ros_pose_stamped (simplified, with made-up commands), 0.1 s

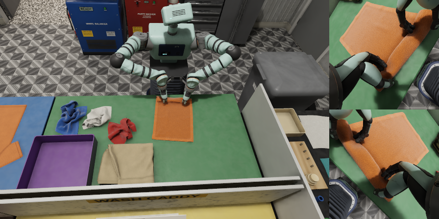R 418 -58 834, -46 5 -89, 89 9 -45, 39, tips 13 14 104, 18 65 105, 3 65 105. L 435 87 833, -46 5 -89, -85 28 45, 38, tips 13 -14 104, 18 -64 105, 3 -65 105. Base. Camera 1321 -165 1953, -58 7 -81, 6 100 5
right_pose: {position: {x: 0.4184, y: -0.0583, z: 0.8337}, orientation: {x: -0.659, y: -0.714, z: 0.140, w: 0.191}}
right_gripper: {position: 0.0386}
right_thumb: {thumb_x: 0.0126, thumb_y: 0.0138, thumb_z: 0.1041}
right_index: {index_x: 0.0178, index_y: 0.0650, index_z: 0.1051}
right_middle: {middle_x: 0.0033, middle_y: 0.0650, middle_z: 0.1051}
left_pose: {position: {x: 0.4348, y: 0.0870, z: 0.8333}, orientation: {x: 0.576, y: -0.782, z: -0.161, w: 0.175}}
left_gripper: {position: 0.0381}
left_thumb: {thumb_x: 0.0126, thumb_y: -0.0138, thumb_z: 0.1043}
left_index: {index_x: 0.0178, index_y: -0.0645, index_z: 0.1051}
left_middle: {middle_x: 0.0032, middle_y: -0.0646, middle_z: 0.1052}
base: {forward: 0.0000, left: 0.0000, turn_left: 0.000}

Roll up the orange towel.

right_pose: {position: {x: 0.4142, y: -0.0578, z: 0.8316}, orientation: {x: -0.668, y: -0.724, z: 0.103, w: 0.140}}
right_gripper: {position: 0.0439}
right_thumb: {thumb_x: 0.0127, thumb_y: 0.0100, thumb_z: 0.1041}
right_index: {index_x: 0.0178, index_y: 0.0670, index_z: 0.1051}
right_middle: {middle_x: 0.0033, middle_y: 0.0678, middle_z: 0.1050}
left_pose: {position: {x: 0.4307, y: 0.0875, z: 0.8303}, orientation: {x: 0.584, y: -0.793, z: -0.118, w: 0.129}}
left_gripper: {position: 0.0431}
left_thumb: {thumb_x: 0.0126, thumb_y: -0.0118, thumb_z: 0.1043}
left_index: {index_x: 0.0178, index_y: -0.0665, index_z: 0.1051}
left_middle: {middle_x: 0.0032, middle_y: -0.0666, middle_z: 0.1052}
base: {forward: -0.0001, left: -0.0002, turn_left: 0.000}
